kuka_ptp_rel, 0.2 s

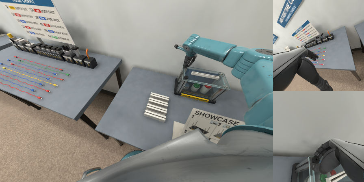R joints 83 60 -87 66 49 -79 90, 544 -582 965, 0 -1 -100, 23 -97 1, 26, tips 15 26 124, 24 67 126, 6 67 126. L joints 67 70 -18 118 77 -105 34, 423 377 1213, 0 0 -100, -100 0 0, 96, tips 15 12 123, 21 -106 124, 4 -106 125. Torso joints 341. Base. Head -20 52. Camera 127 -26 1390, 58 -21 -79, -34 -94 0

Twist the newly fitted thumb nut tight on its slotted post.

R: PTP_REL {A1 -1.81, A2 6.54, A3 1.26, A4 5.26, A5 3.43, A6 13.04, A7 -18.72}
R: GRIP(37.4)
R: SET_thumb({thumb_x 0.0, thumb_y -3.4, thumb_z 0.0})
R: SET_index({index_x 0.1, index_y 4.8, index_z -1.0})
R: SET_middle({middle_x 0.0, middle_y 3.6, middle_z -1.0})
L: PTP_REL {A1 0.09, A2 -0.06, A3 -0.04, A4 0.05, A5 -0.02, A6 -0.09, A7 0.07}
